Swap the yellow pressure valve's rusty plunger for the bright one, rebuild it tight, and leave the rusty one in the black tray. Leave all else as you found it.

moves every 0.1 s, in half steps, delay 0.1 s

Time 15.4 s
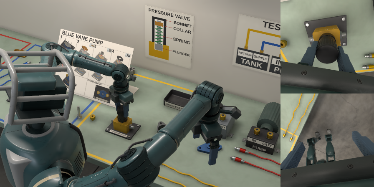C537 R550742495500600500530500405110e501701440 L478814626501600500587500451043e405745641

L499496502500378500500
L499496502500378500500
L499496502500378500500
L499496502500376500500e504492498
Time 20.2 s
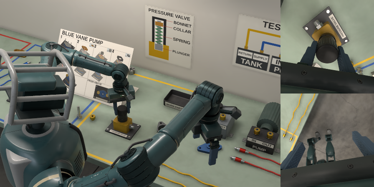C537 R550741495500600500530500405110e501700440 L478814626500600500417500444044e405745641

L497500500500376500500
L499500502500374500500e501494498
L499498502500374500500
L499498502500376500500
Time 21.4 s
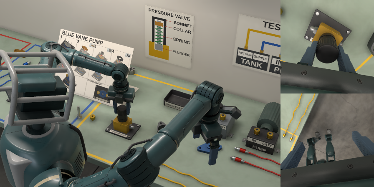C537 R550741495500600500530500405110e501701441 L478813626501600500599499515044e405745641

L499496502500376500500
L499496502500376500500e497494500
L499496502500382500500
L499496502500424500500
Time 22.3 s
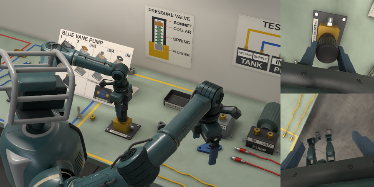C537 R551741495500600500530500405110e501700440 L479813626500600500550500587044e405745641

hold
hold
hold
hold
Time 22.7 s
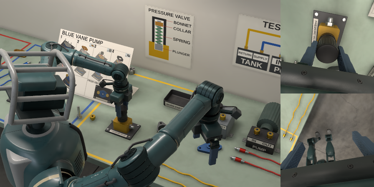C537 R550741495500600500530500405110e501700440 L478813626500600500550500587054e405745641

hold
hold
L502500501500526500500
L500500500500574500500
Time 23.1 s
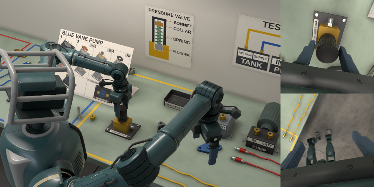C537 R550741495500600500530500405110e501700440 L478813626500600500561500579054e405745641

L500502500500610500500
L500502500500622500500e504494498
L500500500500624500500
L503498500500622500500
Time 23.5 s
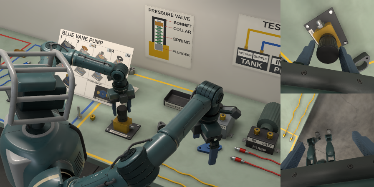C537 R550741495500600500530500405110e501701440 L478813626501600500599499513054e405745641

L500502500499622502500
L500502500500622500500
L500500500500622500500
L500500500500624500500e500498500
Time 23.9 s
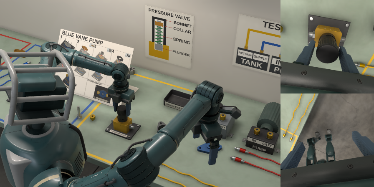C537 R550741495500600500530500405110e501701440 L478813626500600500573500431054e405746641

L500500500500622500500
L500500500500622500500
L500500500500622500500
L500502500500622500500e500498500
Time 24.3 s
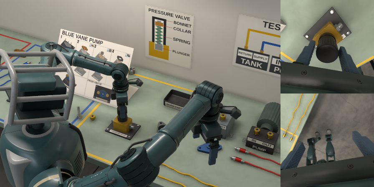C537 R550741495500600500530500405110e501701440 L478813626500600500481500402054e405746641

L500500500500622500500
L500500500500624500500
L500502500500624500500e504494498
L500500500500622500500
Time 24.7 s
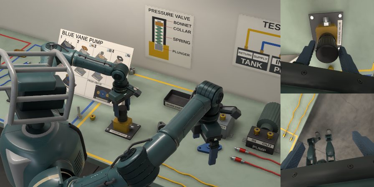C537 R550741495500600500530500405110e501701440 L478814626500600500417500445054e405745641

L500498500500622500500
L497500500499622502500
L500502500500622500500
L500502500500622500500
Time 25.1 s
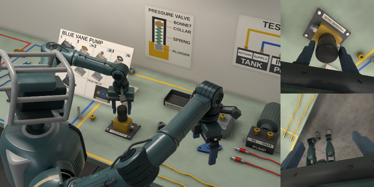C537 R550741495500600500530500405110e501701441 L478814626500600500405500530054e405746641

L500500500500596500460e500498500
L500500500500550500460
L502500501500514500460
L500500500500502500460
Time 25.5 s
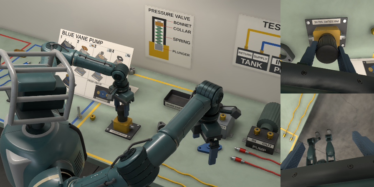C537 R550741495500600500530500405110e501701440 L478814626500600500427500568044e405746641

L499500502500498500490
L500500500500498500490
L500500500500472500490
L500500500500426500500
L499500502500392500500e501494498
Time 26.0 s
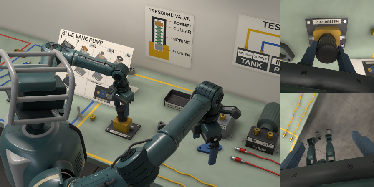C537 R550741495500600500530500405110e501701440 L478814626500600500413500549044e405746641

L499500502500378500500
L499500502500376500500
L499500502500378500500
L499500502500378500500
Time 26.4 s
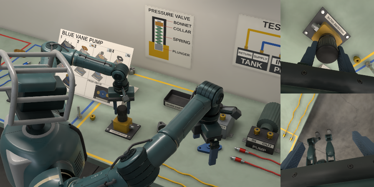C537 R550741495500600500530500405110e501701441 L478813626500600500407500463044e405746641

L499498502500376500500
L499498502500376500500e501492498
L499498502500378500500
L499498502502378501500
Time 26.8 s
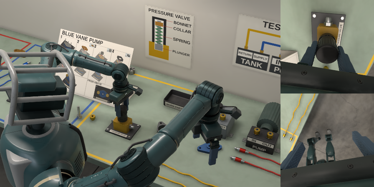C537 R550741495500600500530500405110e501701441 L479813626500600500472500404044e405745641

L499498502502378501500
L499498502500376500500
L499498502500376500500
L499498502502378501500e500494500
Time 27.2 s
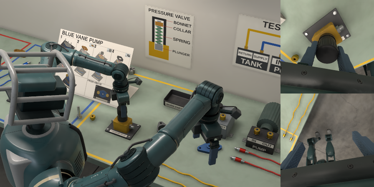C537 R550741495500600500530500405110e501701441 L479813626501600500557499418044e405746641

L499496502502376501500
L499496502500376500500
L498496499500378500500
L500496500502378501500e503496500
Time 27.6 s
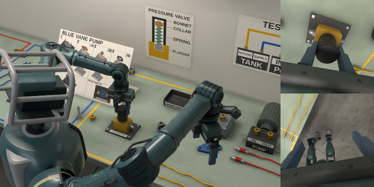C537 R550741495500600500530500405110e501701440 L479813626501600500598499483044e405746641

L500496500500376500500
L500496500500378500500
L500496500500378500500e503498500
L500496500500404500500
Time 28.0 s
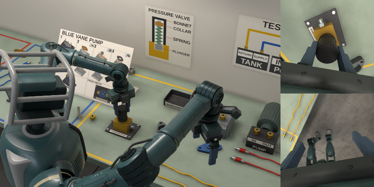C537 R550741495500600500530500405110e501701440 L478813626501600500567499574044e405746641

L500496500500450500500
hold
hold
L500496500500500500510
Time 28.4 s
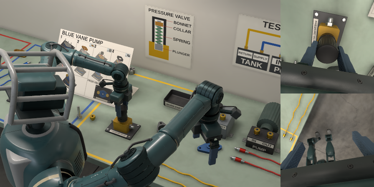C537 R550741495500600500530500405110e501700440 L478813626500600500549499587044e405745641

hold
hold
hold
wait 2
L497502500499508502500
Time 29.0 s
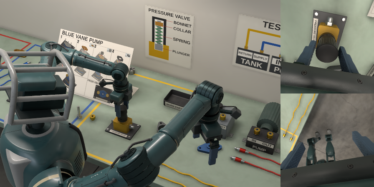C537 R550741495500600500530500405110e501700440 L479813626501600500550499587054e405745641

L497502500499550502500
L500500500500596500500
L500500500500618500500e501494498
L500500500500622500500
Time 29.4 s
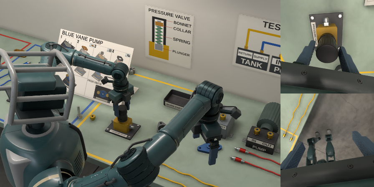C537 R550741495500600500530500405110e501701440 L478813626500600500589500546054e405745641

L500500500500622500500
L498502499500622500500
L500502500500624500500
L500500500500624500500e503498500
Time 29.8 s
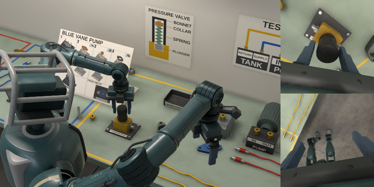C537 R550741495500600500530500405110e501701441 L478813626501600500591500459054e405746641

L500500500500622500500
L500500500500622500500
L500502500500622500500
L500500500500622500500e504494498
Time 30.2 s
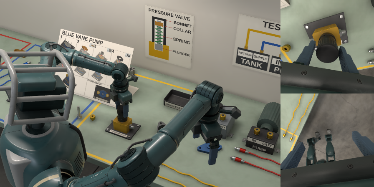C537 R550741495500600500530500405110e501701440 L478813626500600500525500403054e405746641

L500500500499622502500
L500500500500622500500
L500502500500622500500
L500500500500622500500
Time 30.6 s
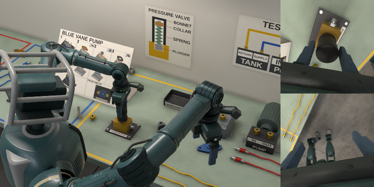C537 R550741495500600500530500405110e501701441 L478813626500600500449500414054e405746641

L500500500500624500500e503498500
L500500500500624500500
L500500500500622500500
L500500500500622500500
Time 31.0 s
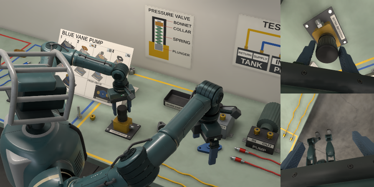C537 R550741495500600500530500405110e501701440 L478813626500600500400500497054e405746641

L500500500500622500500e501494498
L500500500500616500460
L500500500500574500460
L500502500499528502460
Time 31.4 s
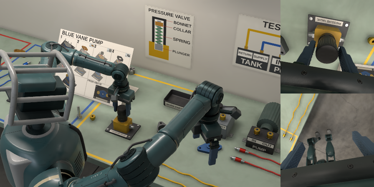C537 R550741495500600500530500405110e501701441 L478813626500600501423500564044e405745641

L500502500500504500490
L500502500500492500490
L500500500500450500490
L500500500500404500500
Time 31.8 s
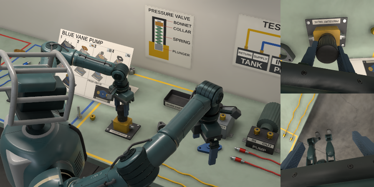C537 R550741495500600500530500405110e501701441 L478813626500600500423500564042e405745641

L500500500500382500500
L500500500500376500500e500496500
L500498500500376500500
L499498502500378500500
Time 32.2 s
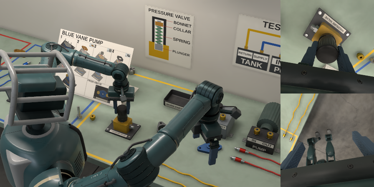C537 R550741495500600500530500405110e501700440 L478813626500600500401500484042e405745641

L499498502500378500500
L499498502500376500500e501496498
L499498502502376501500
L499496502502378501500
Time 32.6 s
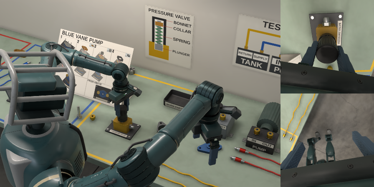C537 R550741495500600500530500405110e501701440 L479813626500600500451500413042e405745641

L499496502500378500500
L499496502500378500500
L499496502502378501500e500498500
L498496499502376501500
